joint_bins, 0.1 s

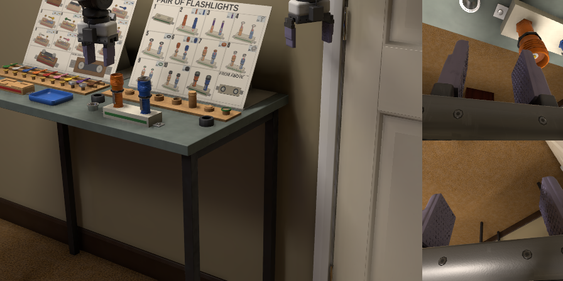R joints -48 3 0 132 0 -84 0, 104 -251 207, 0 -3 -100, 4 -100 3, 94. L joints 16 47 -63 103 37 -70 11, 318 264 149, -1 0 -100, -68 -73 0, 49. Torso joints 760. Base. Camera -1505 541 609, 89 -29 -36, -31 -95 -1

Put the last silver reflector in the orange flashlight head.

128 128 128 128 128 128 128 255 129 121 127 108 130 138 119 133 128 128 128 128
